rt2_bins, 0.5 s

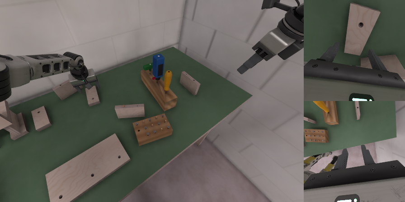R 454 -288 304, 26 14 -96, 58 -82 4, 38. L 621 343 41, 23 11 -97, -43 90 0, 82. Base. Head 0 50. Camera 117 1 538, 64 1 -77, 1 -100 0

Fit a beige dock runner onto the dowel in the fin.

0 128 128 128 128 128 128 166 128 128 110 128 126 130 65 128 128 128 128 128
